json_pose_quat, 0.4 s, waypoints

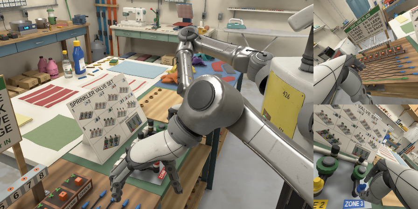R 431 -301 919, 5 0 -100, 66 -75 4, 15, tips 15 29 134, 16 72 135, 7 47 73, -11 45 66. L 560 334 1179, 0 0 -100, -100 0 0, 104, tips 9 10 133, 25 -112 135, 7 -113 135, -11 -113 131. Base. Camera 560 716 1567, -4 -89 -46, -100 4 1
{"right": {"position": [0.431, -0.301, 0.919], "rotation": [0.012, 0.935, 0.353, 0.025], "gripper": 0.015, "thumb": [0.015, 0.029, 0.134], "index": [0.016, 0.072, 0.135], "middle": [0.007, 0.047, 0.073], "ring": [-0.011, 0.045, 0.066]}, "left": {"position": [0.560, 0.334, 1.179], "rotation": [0.001, 0.707, -0.707, -0.001], "gripper": 0.104, "thumb": [0.009, 0.010, 0.133], "index": [0.025, -0.112, 0.135], "middle": [0.007, -0.113, 0.135], "ring": [-0.011, -0.113, 0.131]}, "base": [0.000, 0.000, 0.000]}

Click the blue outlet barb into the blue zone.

{"right": {"position": [0.430, -0.307, 0.970], "gripper": 0.022, "thumb": [0.014, 0.023, 0.135], "index": [0.016, 0.078, 0.136], "middle": [0.007, 0.047, 0.079], "ring": [-0.011, 0.044, 0.070]}, "left": {"rotation": [0.000, 0.707, -0.707, -0.001]}}
